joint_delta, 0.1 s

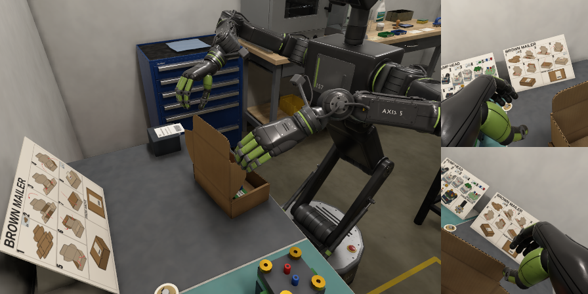R joints 116 34 -105 96 60 -51 76, 622 -71 307, 35 21 -91, 92 8 37, 34, tips 15 22 124, 21 72 125, 4 72 126, -12 72 122, -27 74 109. L joints 105 56 -95 97 74 -41 59, 613 198 276, 26 -44 -86, -96 -2 -28, 51, tips 14 -14 124, 21 -79 125, 4 -80 125, -13 -80 121, -28 -82 110. Torso joints 422. Base. Camera 964 651 687, -42 -71 -56, -85 53 -3

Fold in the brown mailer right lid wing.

R488579509504552550433512t500492500i500507500m500507500r500507500l500507500 L549460479500445458517502t501500500i500498500m500501500r501500500l501500500 B500500500
